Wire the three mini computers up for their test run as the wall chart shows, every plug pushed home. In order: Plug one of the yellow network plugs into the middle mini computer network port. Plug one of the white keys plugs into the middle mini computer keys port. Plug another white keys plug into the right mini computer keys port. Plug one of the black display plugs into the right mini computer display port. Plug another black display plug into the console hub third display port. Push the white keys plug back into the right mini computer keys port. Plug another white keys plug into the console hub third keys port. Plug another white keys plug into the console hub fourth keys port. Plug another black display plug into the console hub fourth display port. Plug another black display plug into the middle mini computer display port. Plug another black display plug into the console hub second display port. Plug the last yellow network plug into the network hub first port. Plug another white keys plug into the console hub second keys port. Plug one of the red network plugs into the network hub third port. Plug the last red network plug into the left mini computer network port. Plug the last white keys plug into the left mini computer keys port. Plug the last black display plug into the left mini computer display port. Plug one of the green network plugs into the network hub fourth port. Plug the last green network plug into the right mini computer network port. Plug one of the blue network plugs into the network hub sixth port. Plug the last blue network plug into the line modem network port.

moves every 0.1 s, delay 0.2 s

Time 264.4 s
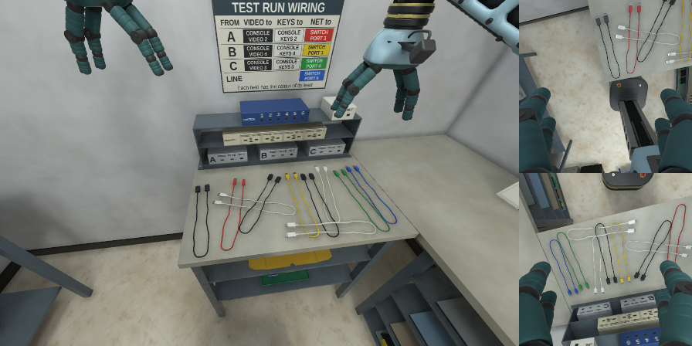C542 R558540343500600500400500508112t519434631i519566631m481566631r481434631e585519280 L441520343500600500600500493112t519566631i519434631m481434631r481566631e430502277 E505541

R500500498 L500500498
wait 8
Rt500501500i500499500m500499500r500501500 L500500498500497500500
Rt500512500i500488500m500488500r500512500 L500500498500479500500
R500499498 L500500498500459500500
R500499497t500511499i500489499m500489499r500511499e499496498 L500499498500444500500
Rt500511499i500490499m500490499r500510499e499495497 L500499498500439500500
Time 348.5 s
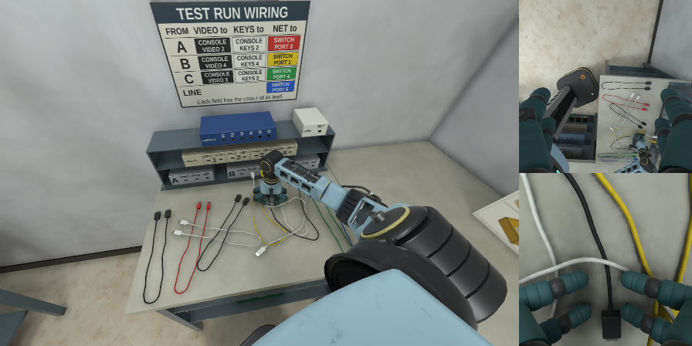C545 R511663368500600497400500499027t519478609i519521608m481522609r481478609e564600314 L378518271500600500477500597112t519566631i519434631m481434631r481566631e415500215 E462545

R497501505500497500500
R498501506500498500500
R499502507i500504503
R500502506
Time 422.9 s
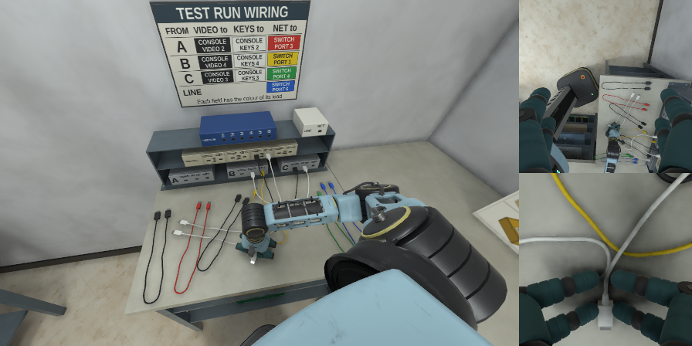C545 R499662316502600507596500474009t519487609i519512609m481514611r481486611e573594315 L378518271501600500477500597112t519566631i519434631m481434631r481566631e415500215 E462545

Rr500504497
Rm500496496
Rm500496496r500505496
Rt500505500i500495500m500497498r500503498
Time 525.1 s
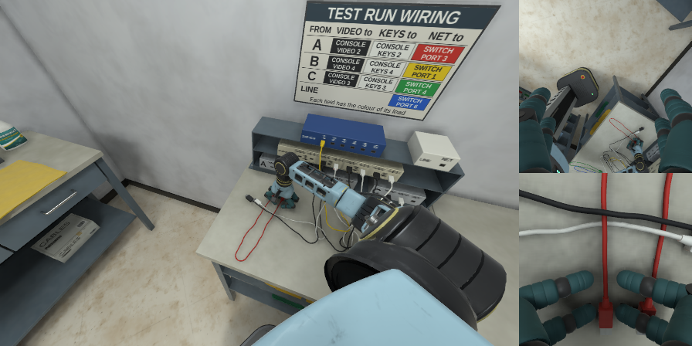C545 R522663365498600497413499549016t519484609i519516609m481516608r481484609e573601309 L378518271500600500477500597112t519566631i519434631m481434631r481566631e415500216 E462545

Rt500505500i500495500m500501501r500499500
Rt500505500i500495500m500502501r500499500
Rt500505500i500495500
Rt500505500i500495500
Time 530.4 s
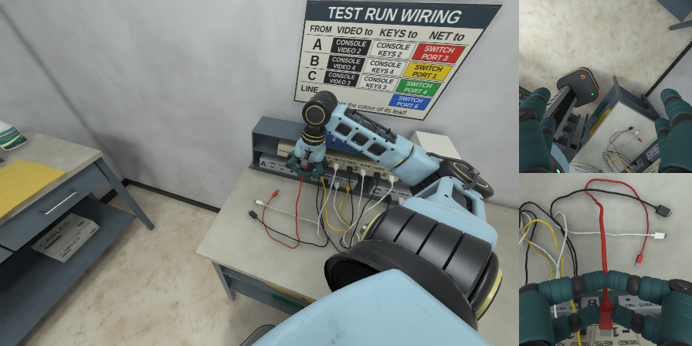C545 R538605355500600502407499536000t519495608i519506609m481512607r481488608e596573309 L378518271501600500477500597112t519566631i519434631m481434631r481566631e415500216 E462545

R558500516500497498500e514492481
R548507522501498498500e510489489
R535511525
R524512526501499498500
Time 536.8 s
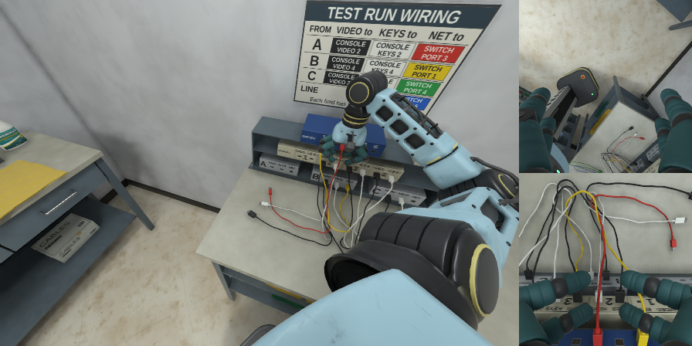C545 R561597358500600500405500532025t519480609i519521609m481521609r481480609e603570300 L378518271500600500477500597112t519566631i519434631m481434631r481566631e415500216 E462545

R493500490
hold
hold
hold
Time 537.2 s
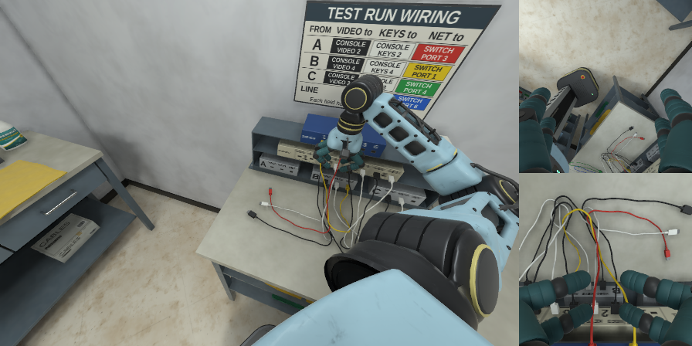C545 R556597351500600500405500533025t519480609i519521609m481521609r481480609e603572299 L378518271500600500477500597112t519566631i519434631m481434631r481566631e415500215 E462545

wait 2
R498502499500500501500
R495506501499500502500e497504503
R490511503498500503500e494508506
R485517504497499504500e491512508
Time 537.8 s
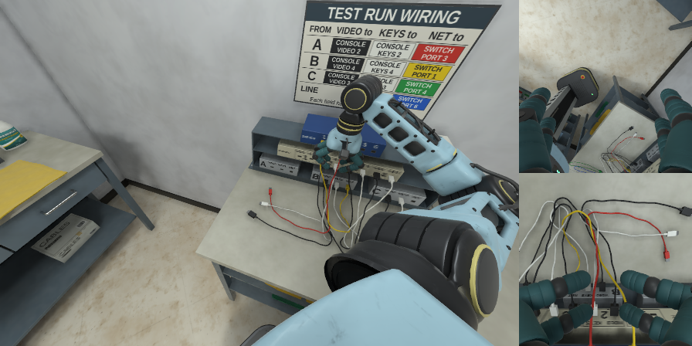C545 R556598351499600499405500533025t519480609i519521609m481521609r481480609e603572299 L378518271500600500477500597112t519566631i519434631m481434631r481566631e415500215 E462545

R479522506496499506500e489515510
R473526507496498506500e485517513
R466528507496497507500e482519515
R460529507496496506500e478519518
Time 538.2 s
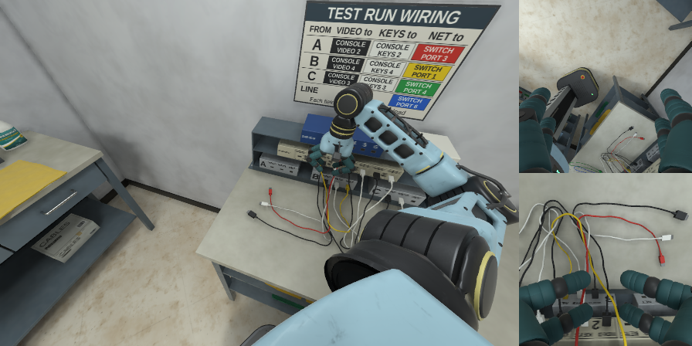C545 R551603353495600495405497532025t519480609i519521609m481521609r481480609e601575301 L378518271500600500477500597112t519566631i519434631m481434631r481566631e415500215 E462545

R455529507496494506500e474518521
R450528507497493505500e471516523
R447526507499492503500e469512525
R447523507501491501500e468507526
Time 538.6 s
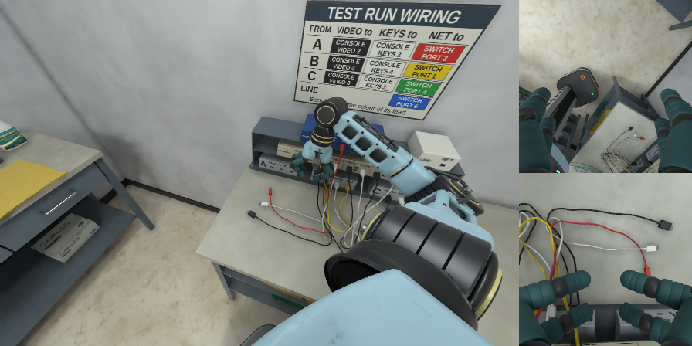C545 R538613355489599489404493528025t519480609i519521609m481521609r481480609e594581307 L378518271500600500477500597112t519566631i519434631m481434631r481566631e415500215 E462545

R450519507502490500500e468502526
R454516507504490498500e470498524
R459512508505491497500e472494523
R465509508506492496500e474491521
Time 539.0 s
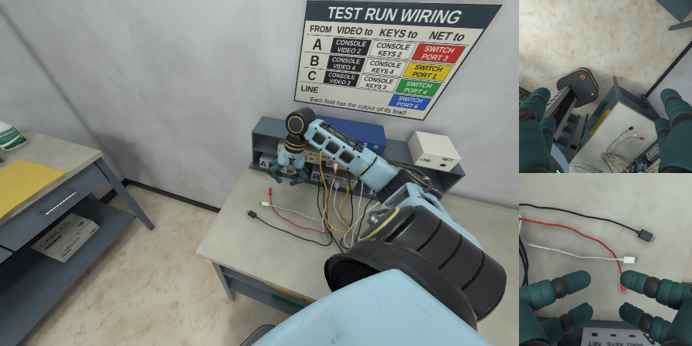C545 R521622358489598486402492519025t519480609i519521609m481521609r481480609e583584316 L378518271500600500477500597112t519566631i519434631m481434631r481566631e415500215 E462545

R473506509506493496500e478489518
R479504508506494496500e482489514
R485502507506495497500e486490511
R490501505505496497500e490492508
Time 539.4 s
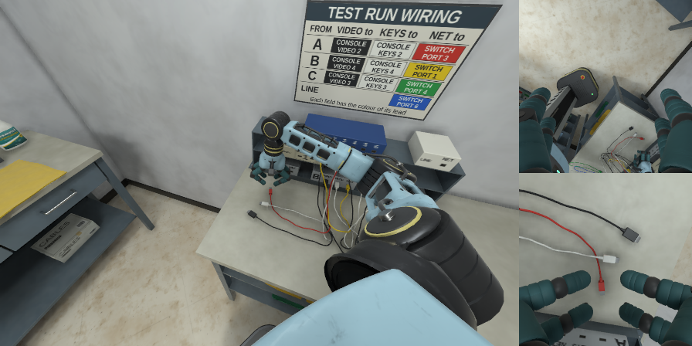C545 R509626361496599490400497508025t519480609i519521609m481521609r481480609e574581323 L378518271500600500477500597112t519566631i519434631m481434631r481566631e415500215 E462545

R494500504e493495505
hold
hold
hold
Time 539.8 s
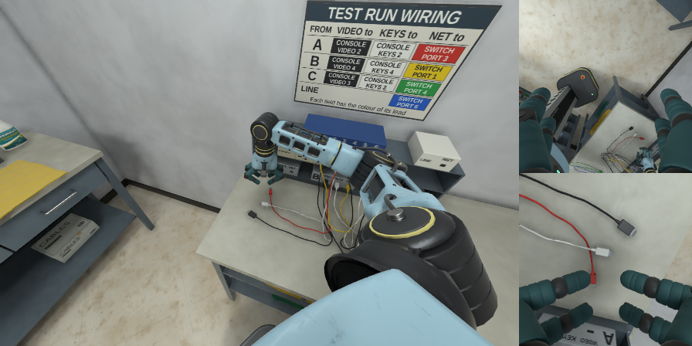C545 R504627364500600496400500503025t519480609i519521609m481521609r481480609e570579326 L378518271500600500477500597112t519566631i519434631m481434631r481566631e415500215 E462545

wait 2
R500492498i500499500m500499500
R500484498
R501473499
R501465499
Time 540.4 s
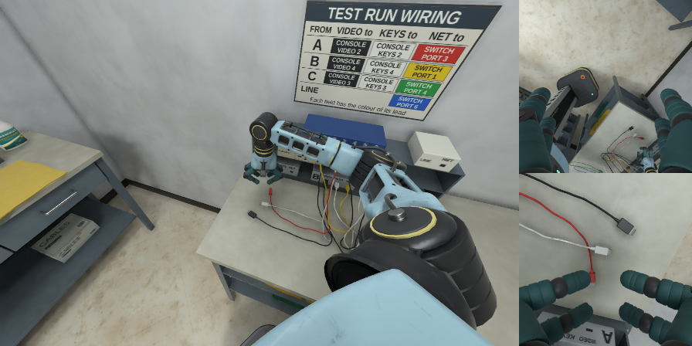C545 R504627364500600496400500503025t519480609i519521609m481521609r481480609e569578326 L378518271500600500477500597112t519566631i519434631m481434631r481566631e415500215 E462545

R502454501
R505449503e498480508
R516462512e504480505
R525485520e509485501
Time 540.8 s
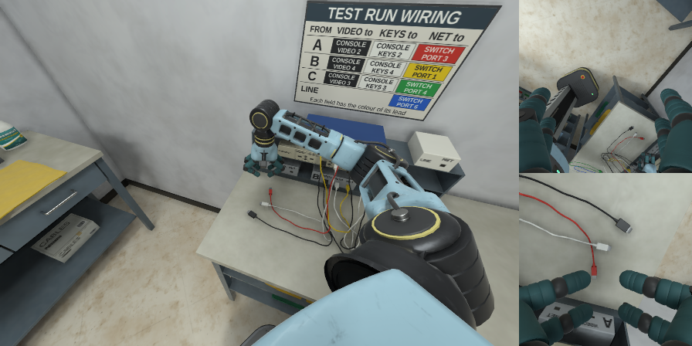C545 R504616364500600496400500503024t519480609i519520609m481520609r481480609e569575328 L378518271500600500477500597112t519566631i519434631m481434631r481566631e415500215 E462545

R523520519
R514550512
R506568505501500500500
R502575501
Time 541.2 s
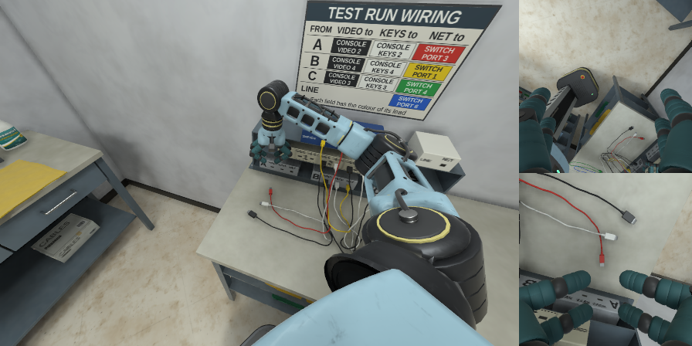C545 R510608370500600496400500503024t519480609i519520609m481520609r481480609e572570329 L378518271500600500477500597112t519566631i519434631m481434631r481566631e415500215 E462545

R501572500
R501567498
R502557498
R501548498
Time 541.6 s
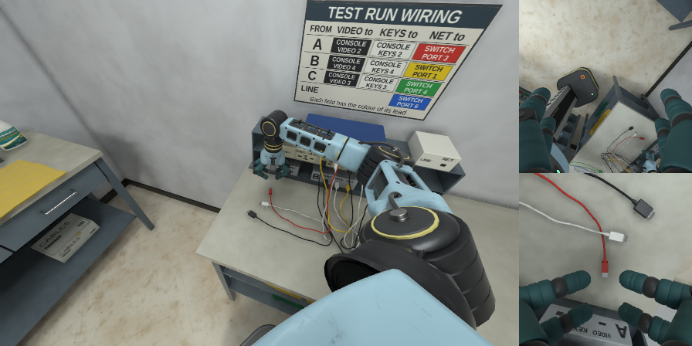C545 R512632371500600496400500503024t519480609i519520609m481520609r481480609e572576326 L378518271500600500477500597112t519566631i519434631m481434631r481566631e415500215 E462545

R501537499
R500527499
R500516498
hold
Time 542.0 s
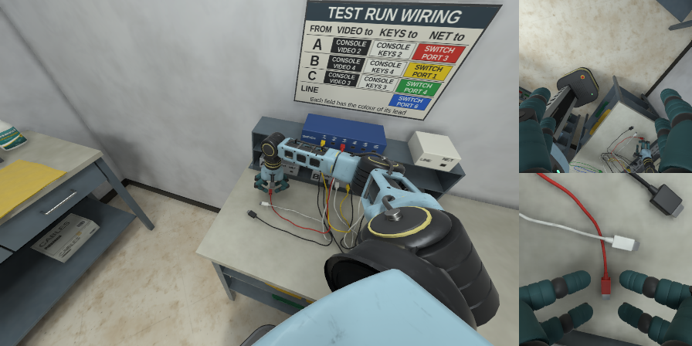C545 R512650372500600496400500503024t519480609i519520609m481520609r481480609e570582325 L378518271500600500477500597112t519566631i519434631m481434631r481566631e415500215 E462545

hold
hold
hold
R500506501t500501499i500498499m500498499r500502499
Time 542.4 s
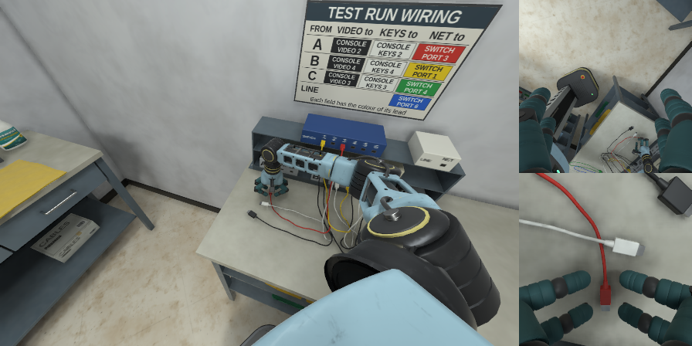C545 R512654371500600497400500503024t519480609i519520609m481520609r481480609e569583324 L378518271500600500477500597112t519566631i519434631m481434631r481566631e415500215 E462545

R500513501t500503498i500495498m500495498r500505498
R500517501t500501499i500498499m500498499r500502499
R500517499t500503499i500496498m500496498r500504498
R500515499500500500500t500500501i500502501m500502501r500499501
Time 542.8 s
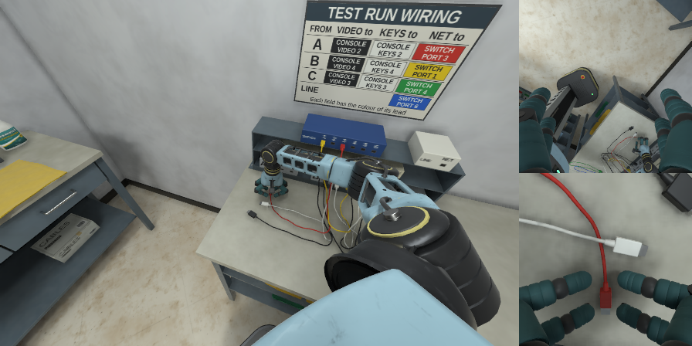C545 R512658372500600497400500503019t519481608i519517608m481517608r481483608e568585324 L378518271500600500477500597112t519566631i519434631m481434631r481566631e415500215 E462545

R501512499
R500508498m500502502
R500505498i500501501
R500503499
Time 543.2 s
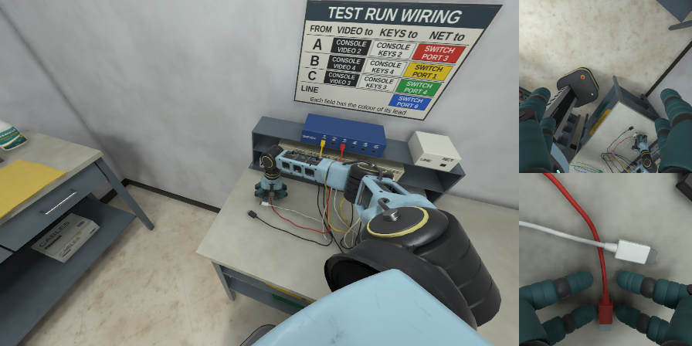C545 R512662372500600496400500503020t519482609i519518608m481518608r481482608e566586324 L378518271500600500477500597112t519566631i519434631m481434631r481566631e415500215 E462545

hold
hold
Rm500501501
Rt500505500i500495500m500496501r500504501
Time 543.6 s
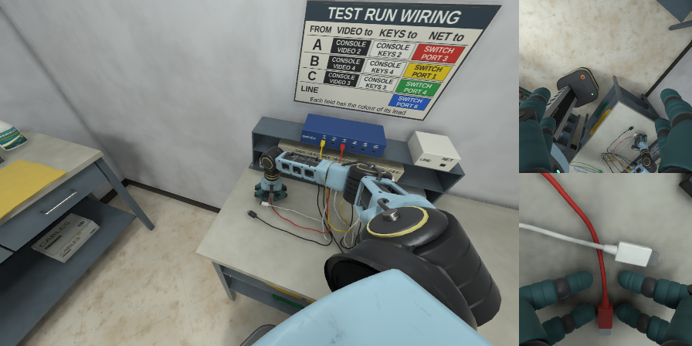C545 R512663372500600497400500503021t519482609i519519609m481518608r481482608e566587324 L378518271500600500477500597112t519566631i519434631m481434631r481566631e415500216 E462545

hold
Rt500505500i500495500m500496501r500504501
Rt500505500i500495500m500496501r500504501
Rt500505500i500495500m500498501r500502501
Rt500505500i500495500m500501500r500499500
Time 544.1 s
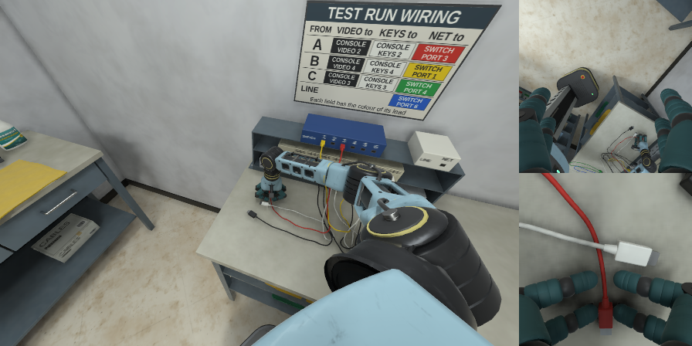C545 R512663372500600497400500503011t519486609i519514609m481514608r481485608e566587324 L378518271500600500477500597112t519566631i519434631m481434631r481566631e415500216 E462545

Rt500505500i500495500m500501500r500499500
Rt500505500i500495500
Rt500505500i500495500
Rt500505500i500495500
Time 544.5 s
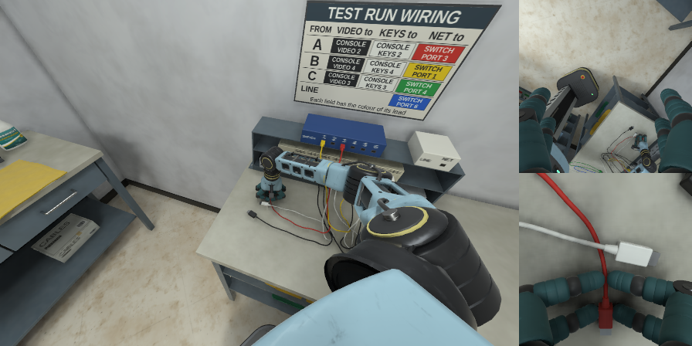C545 R512663372500600497400500503000t519492609i519509609m481514608r481486608e566587324 L378518271500600500477500597112t519566631i519434631m481434631r481566631e415500216 E462545

Rt500503498i500496497m500497499r500503499
Rt500507493i500488490m500489493r500511493
Rt500511489i500482484m500483487r500517487
Rt500512489i500481483m500483486r500517486
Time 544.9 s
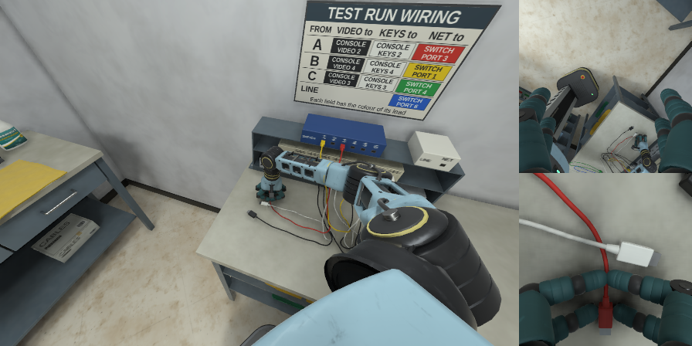C545 R512663372500600497400500503000t519494610i519508610m481514609r481486609e566587324 L378518271500600500477500597112t519566631i519434631m481434631r481566631e415500216 E462545

hold
hold
R501494498
R501487498
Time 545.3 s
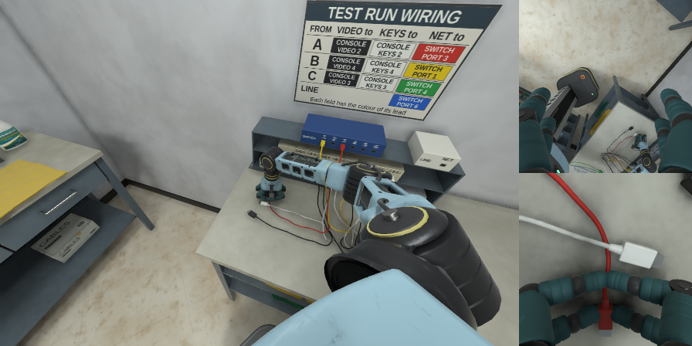C545 R512663372500600497400500503000t519495609i519506609m481512607r481488607e566587323 L378518271500600500477500597112t519566631i519434631m481434631r481566631e415500215 E462545

R501477499
R501469499
R501460499
R501452499
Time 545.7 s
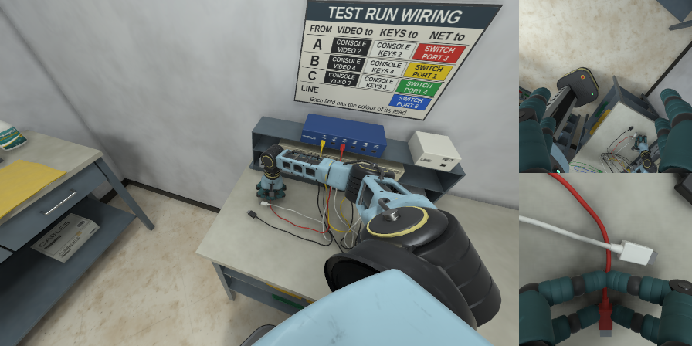C545 R512660372500600497400500503000t519495609i519506609m481512607r481488607e568585323 L378518271500600500477500597112t519566631i519434631m481434631r481566631e415500215 E462545

R502443499
R502437499
R502433498
R502432498
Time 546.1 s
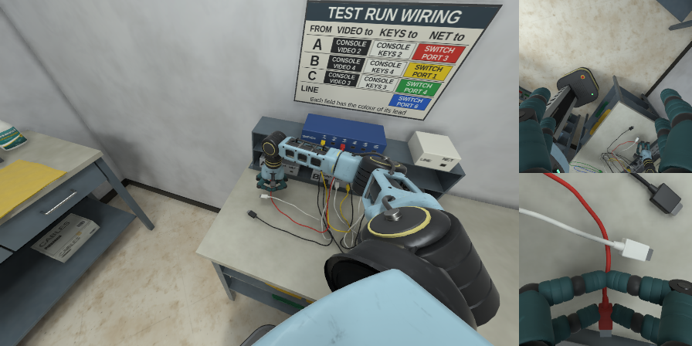C545 R513645372500600497400500503000t519495609i519506609m481512607r481488607e571580325 L378518271500600500477500597112t519566631i519434631m481434631r481566631e415500215 E462545

R502431499
R502432499500502500500
R507434499501510499500
R515442498503517499500
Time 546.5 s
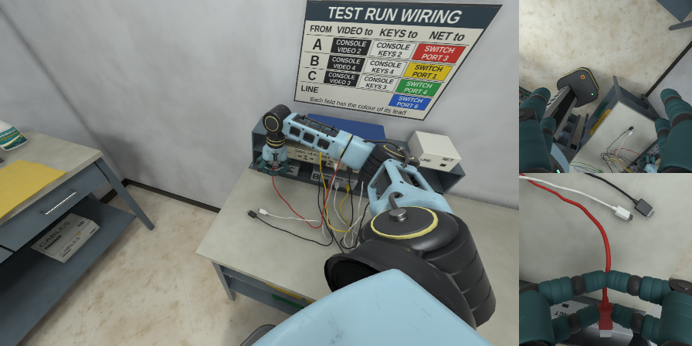C545 R513622372499600497400500503000t519495609i519506609m481512607r481488607e574573326 L378518271500600500477500597112t519566631i519434631m481434631r481566631e415500215 E462545

R528469498504523499500
R538499498504524499500
R534530498503518499500
R522550498
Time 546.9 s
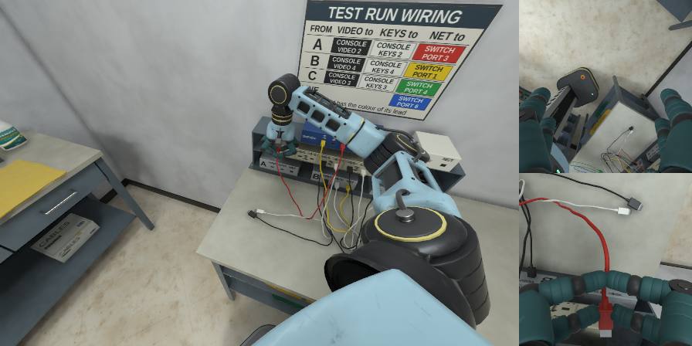C545 R518603372500600501402500519000t519495609i519506609m481512607r481488607e577568326 L378518271501600500477500597112t519566631i519434631m481434631r481566631e416500215 E462545

R510562499
R503566499
R500567499
R501565501
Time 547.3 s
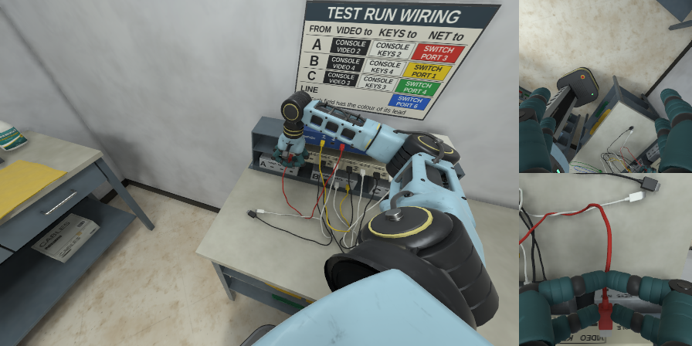C545 R526617372501600503406500534000t519495609i519506609m481512607r481488607e585566322 L378518271500600500477500597112t519566631i519434631m481434631r481566631e415500215 E462545

R503559507e489519501
R506552513
R507541519i500483484
R508530521
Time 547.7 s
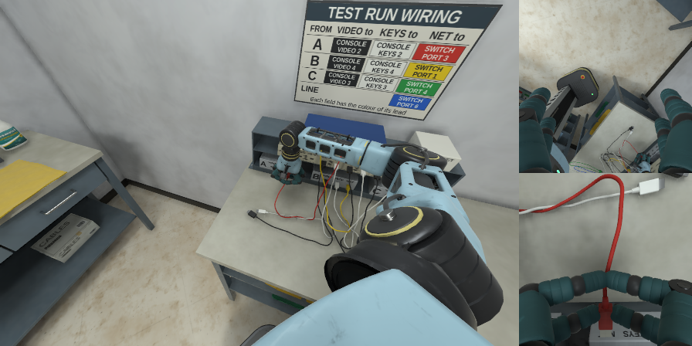C545 R527639373501600502406500534000t519495609i519506609m481512607r481488607e583572321 L378518271500600500477500597112t519566631i519434631m481434631r481566631e415500215 E462545

R507519521
R506510517
R504504510
hold
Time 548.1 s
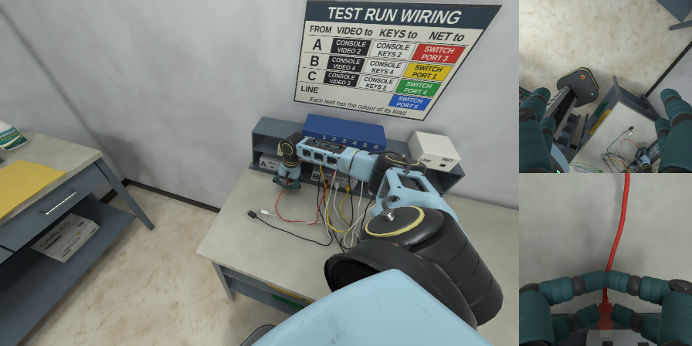C545 R530652380501600502406500534000t519495609i519506609m481512607r481488607e578578322 L378518271500600500477500597112t519566631i519434631m481434631r481566631e415500215 E462545

hold
hold
R499499499
hold
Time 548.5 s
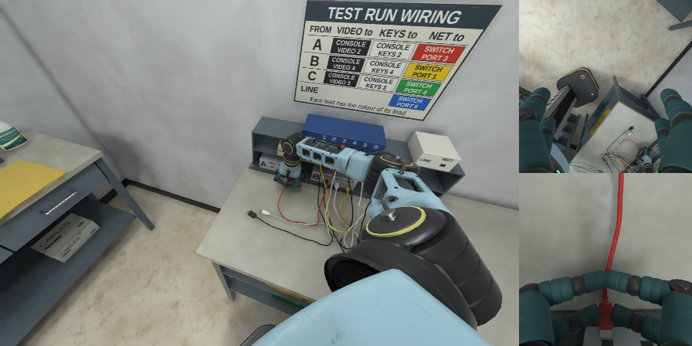C545 R531653383501600503406500534000t519495609i519506609m481512607r481488607e576579323 L378518271500600500477500597112t519566631i519434631m481434631r481566631e415500215 E462545

R500499501
R501498504
R502498506
R502498506
R502499506500501500500
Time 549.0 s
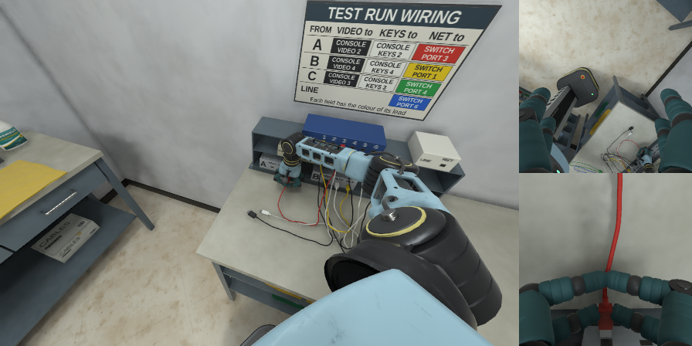C545 R531653384501600503406500534000t519495609i519506609m481512607r481488607e575579323 L378518271500600500477500597112t519566631i519434631m481434631r481566631e415500215 E462545

R502499506
R502498505
R501496503
R501495502
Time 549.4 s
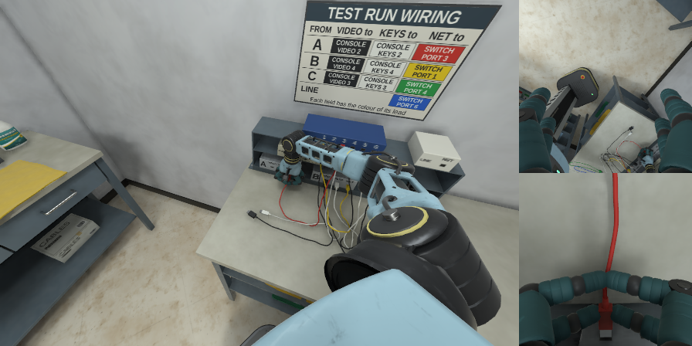C545 R532653387501600503406500535000t519495609i519506609m481512607r481488607e574580324 L378518271500600500477500597112t519566631i519434631m481434631r481566631e415500215 E462545

R502496503
R503497506
R504498511
R505498513
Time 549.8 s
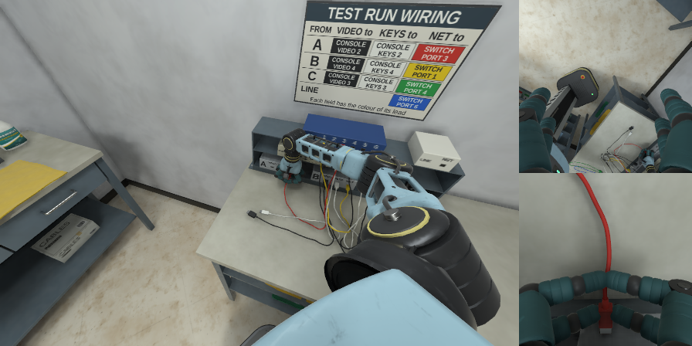C545 R532652388501600503406500535000t519495609i519506609m481512607r481488607e573580324 L378518271500600500477500597112t519566631i519434631m481434631r481566631e415500215 E462545

R505498512
R505499510
hold
R503499505
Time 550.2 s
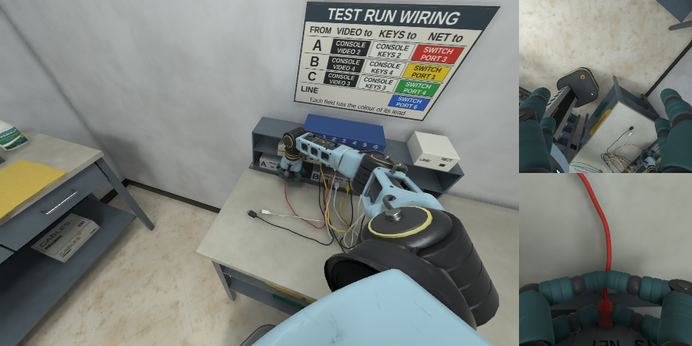C545 R533652391501600503406500535000t519495609i519506609m481511607r481488608e571580326 L378518271501600500477500597112t519566631i519434631m481434631r481566631e415500216 E462545

R501499500
R500499498
R500499498
R500498498
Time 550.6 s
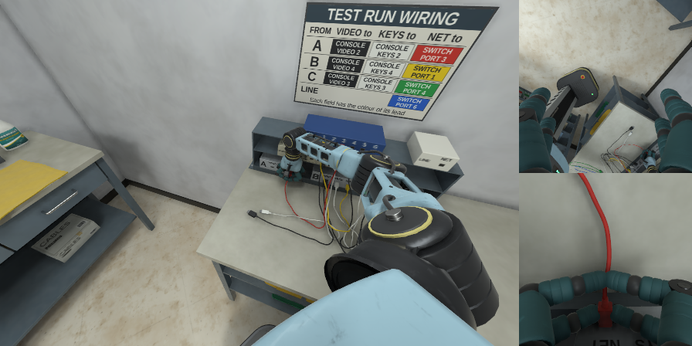C545 R533652392501600503406500535000t519495609i519506609m481511607r481488608e571580326 L378518271501600500477500597112t519566631i519434631m481434631r481566631e415500217 E462545

hold
hold
hold
Rt500510491i500485486m500486488r500515488
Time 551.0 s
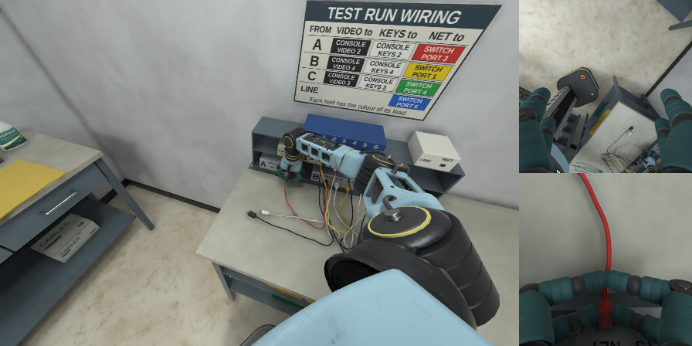C545 R533652390501600503406500535000t519495609i519506609m481511607r481488608e572580325 L378518271500600500477500597112t519566631i519434631m481434631r481566631e415500215 E462545

Rt500501496i500495493m500493495r500508494
Rt500491500i500507499m500502500r500498500
Rt500489501i500511501m500506502r500495502
Rt500488502i500512502m500506501r500495501
Rt500494501i500507502m500505501r500496501
Rm500502500r500498500
